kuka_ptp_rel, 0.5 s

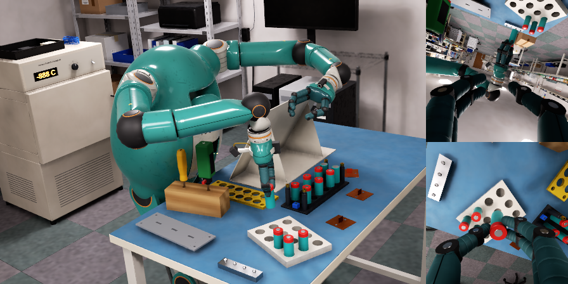R joints 71 73 -51 97 -86 90 106, 488 -300 168, 3 13 -99, -40 91 11, 16, tips 0 -17 145, 12 15 146, -12 17 147. L joints 90 49 -72 83 -18 48 26, 494 -69 303, -17 -95 -26, 96 -10 -26, 33, tips 0 25 145, 12 -24 147, -12 -25 147. Torso joints 472. Base. Camera 1053 -1454 793, -50 79 -35, 86 50 -8

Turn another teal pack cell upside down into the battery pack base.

R: PTP_REL {A1 0.18, A2 0.22, A3 0.16, A4 0.29, A5 0.11, A6 0.10, A7 0.17}
R: GRIP(0.9)
L: PTP_REL {A1 -5.16, A2 -6.46, A3 7.67, A4 -3.31, A5 6.91, A6 -0.17, A7 -7.99}
L: GRIP(33.0)
SET_torso({t1 -0.8})
